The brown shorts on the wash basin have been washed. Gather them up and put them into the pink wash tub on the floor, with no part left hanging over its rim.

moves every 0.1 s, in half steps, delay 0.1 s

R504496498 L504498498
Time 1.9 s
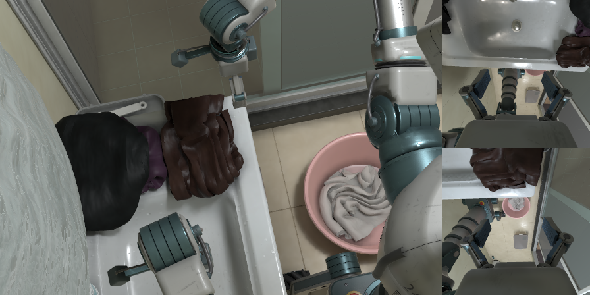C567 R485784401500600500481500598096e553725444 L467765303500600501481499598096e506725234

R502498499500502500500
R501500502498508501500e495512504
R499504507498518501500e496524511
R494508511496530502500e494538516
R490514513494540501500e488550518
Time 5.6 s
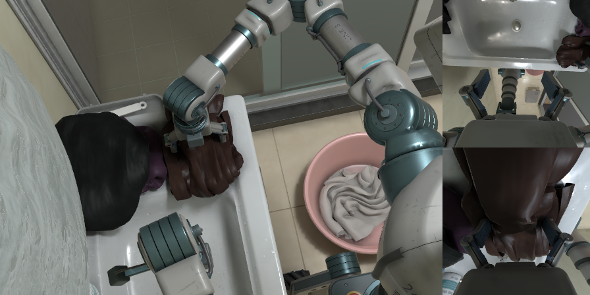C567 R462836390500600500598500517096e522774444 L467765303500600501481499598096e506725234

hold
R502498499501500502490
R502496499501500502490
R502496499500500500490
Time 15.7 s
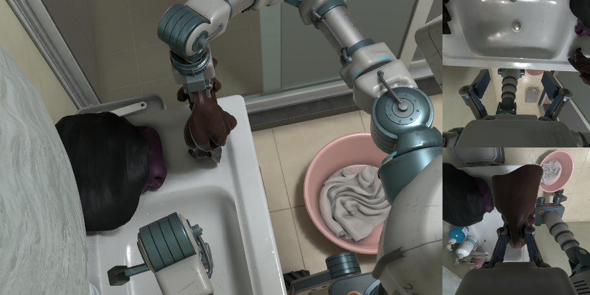C567 R468781394500600500599500517013e521761444 L467765303500600500481500598096e506725234

R555494530488500488500
R577494547485500487500
R590494555485500487500
R595496557485500485500
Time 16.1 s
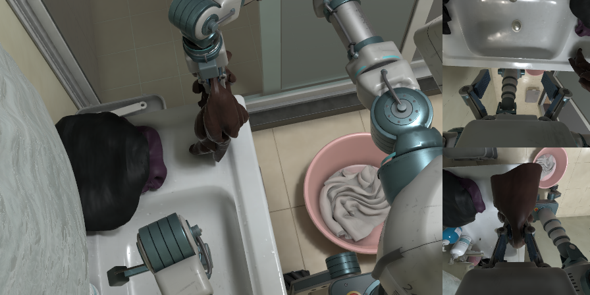C567 R480781402508599492598494517013e539759450 L467765303500600501481499598096e506725234

R594498555485498485500
R594504555486498484500
R593514553487500486500e619468498
R588530551488500488500e618448485
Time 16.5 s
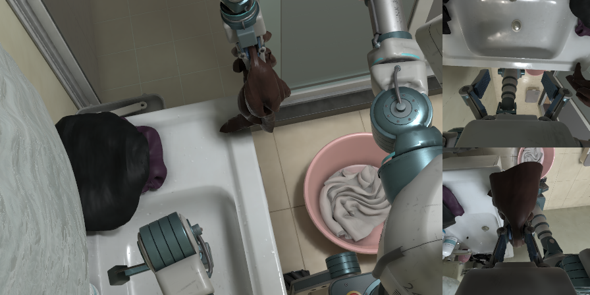C567 R500782414517597481597486519013e566753452 L467765303500600501481499598096e506725234

R581544545489500490500e604434474
R571560537491500489500e576442473
R559576529492500491500
R544588520492500492500
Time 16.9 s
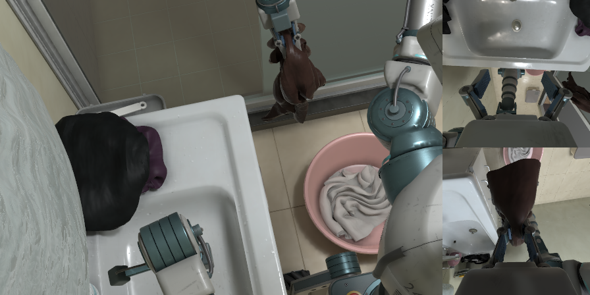C567 R517795423525593473596479520013e584743447 L467765303500600501481499598096e506725234

R534596513494500492500
R525598507495500493500
R521598502496500495500
R521600497497500497500
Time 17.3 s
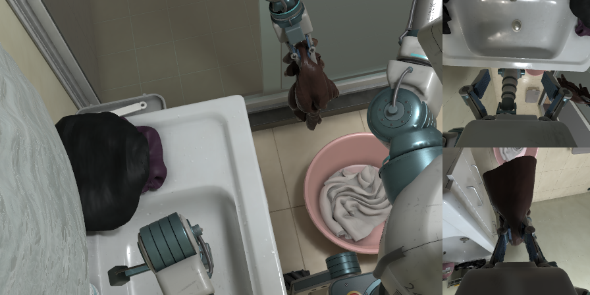C567 R523817426531590468595475521013e584744447 L467765303500600501481499598096e506725234

R524600496498500496500e473520512
R527598497499500498500e474522511
R531596495e472520510
R534594494e474518509
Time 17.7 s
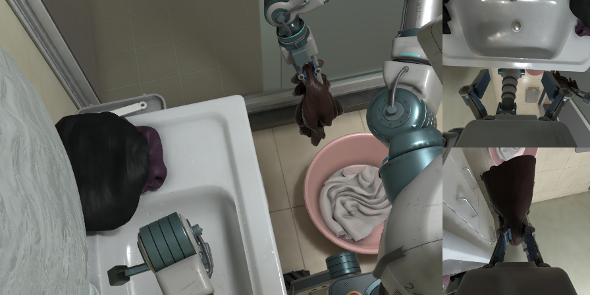C567 R529840426533588466594473522013e578748450 L467765303500600501481499598096e506725234

R539594494
R542592492503500503500
R544590491504500505500
R549590492504500505500
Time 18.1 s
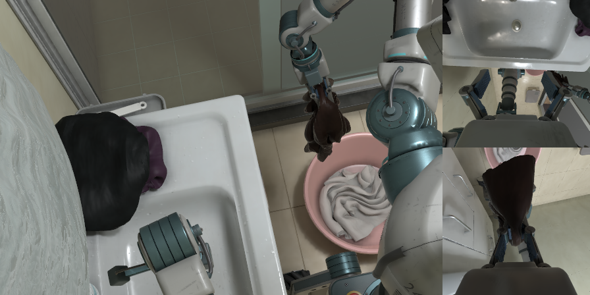C567 R537862424532589467594474522013e571752452 L467765303500600501481499598096e506725234

R551588491507500506500
R553586492507500506500
R553586492508500508500e416532502
R551586493510500507500e402546495
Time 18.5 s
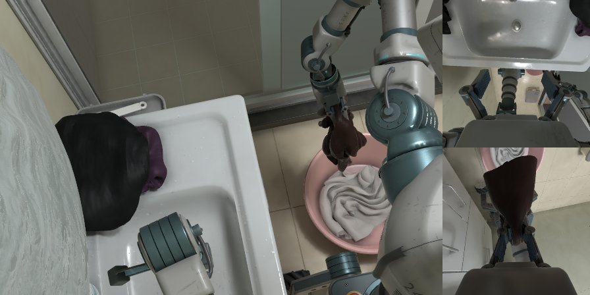C567 R548882422529591470595477521013e557758453 L467765303500600501481499598096e506725234

R550584493510500507500e414564492
R539566494508500508500
R530546493508500508500
R524538496507500506500
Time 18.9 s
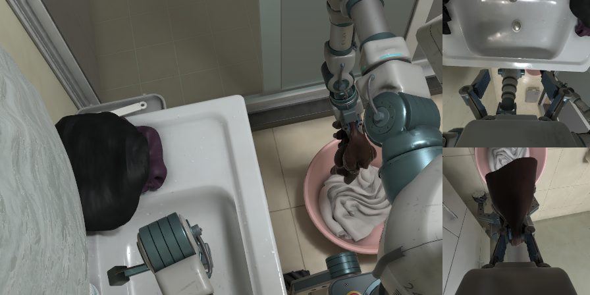C567 R558899421524594475596481520013e543770451 L467765303500600500481500598096e506725234

R524536494506498504500
R524538494506498504500
R525542493507500506500
R528544494505500507500
